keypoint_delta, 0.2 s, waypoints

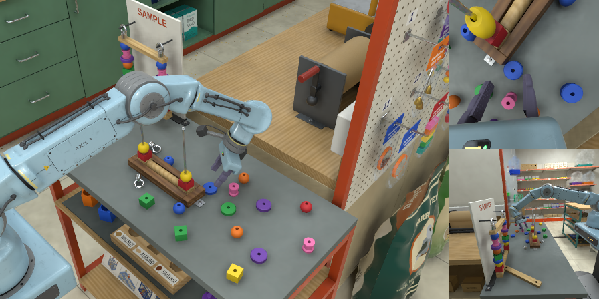R -10 904 982, -50 87 -7, -14 0 99, 54. Camera 963, 1 65 76, 100 -2 0

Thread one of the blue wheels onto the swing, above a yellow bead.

R496513499
